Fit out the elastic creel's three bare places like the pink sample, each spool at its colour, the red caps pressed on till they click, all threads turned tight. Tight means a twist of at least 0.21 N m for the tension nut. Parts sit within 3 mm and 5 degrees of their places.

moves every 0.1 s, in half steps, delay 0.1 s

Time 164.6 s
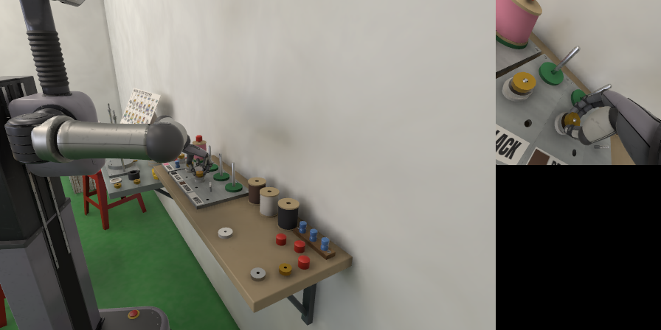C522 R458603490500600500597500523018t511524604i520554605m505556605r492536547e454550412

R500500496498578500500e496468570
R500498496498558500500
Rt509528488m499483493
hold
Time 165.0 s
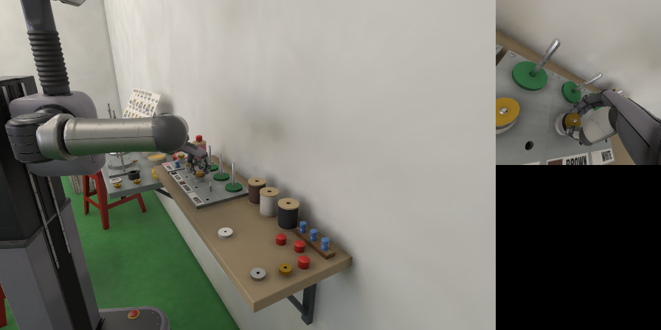C522 R459603490500600500599500485018t507524604i520553605m506557605r492536547e454547421

Rt513528488
hold
hold
R500498494500494502500t506515496i499494498m499491497
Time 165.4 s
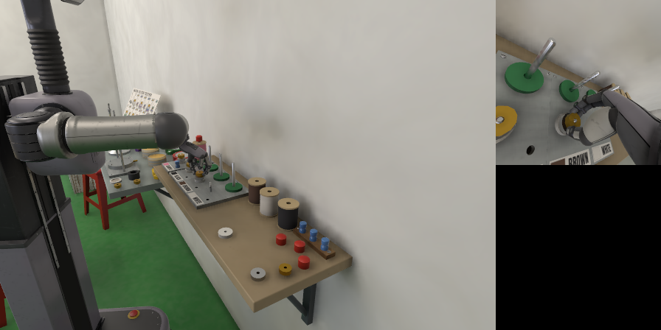C522 R459603490501600500598499482018t508524604i521553605m506557605r492536547e454546422

R500500494500484502500t499500500i500499500m500499500
R500500494500476502500t499499500i500502500m500501500
R498500496498472502500t499498499i500503500m500503500
R498500496498470502500t499498499i500504500m500504500
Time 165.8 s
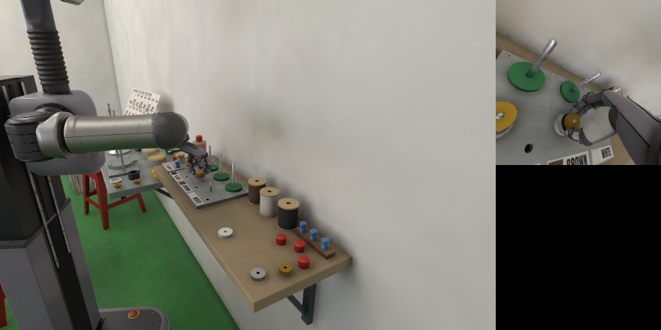C522 R459603490500600500599500488022t508522604i521554605m506558606r492536547e454546420

R498500498498466500500t501493500i500507500m500507500r500499502
R498500500500448500500t503493500i499508500m499503500r500499504
R498500500500426500500t504496501i499505501r500498506
R498498500500408502500i499502500r500498505e499484420
